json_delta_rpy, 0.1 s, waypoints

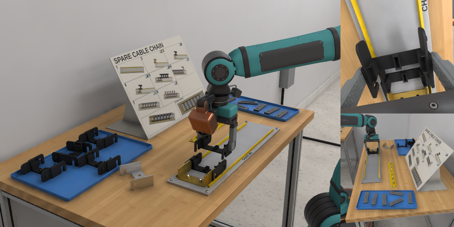R 300 288 928, 1 1 -100, -97 -24 -1, 93. Camera -521 1189 1504, 70 -61 -37, -67 -75 -2

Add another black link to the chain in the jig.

{"arm": {"position": {"x": -1.9, "y": -1.1, "z": -1.8}, "rotation": {"roll": 0.0, "pitch": 0.3, "yaw": -0.2}, "grip": 0.76}}
